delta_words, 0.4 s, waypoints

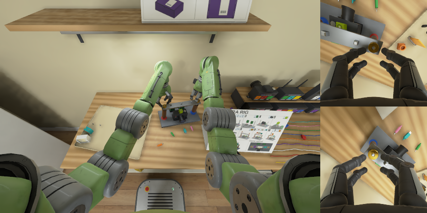R 250 580 529, -2 100 0, -62 -1 -78, 33, tips 18 -24 147, 18 24 147, -18 24 146, -18 -24 146. L 20 582 488, 2 100 -2, -89 1 -45, 34, tips 18 25 147, 18 -25 146, -18 -24 147, -18 24 147. Base. Head 0 52. Camera 1613, 0 79 61, 100 0 0

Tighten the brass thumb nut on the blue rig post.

R left 2 down 6 near 10 tipaway 7 ccw 33 tipleft 19 close 1t500500500i500500500m500500500r500500500 L left 10 down 10 near 10 ccw 43t500500500i500500500m500501499r500499499
